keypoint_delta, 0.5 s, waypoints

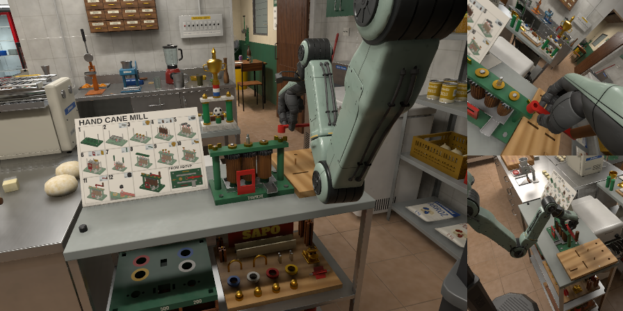R 168 311 975, 2 100 0, -22 0 97, 12, tips 20 42 148, 31 73 149, 8 73 150, -14 51 67. Camera 515, -2 39 92, 100 5 0

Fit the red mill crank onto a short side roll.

R394481500502500512507500489t503527489i498487495m499487494r500500500
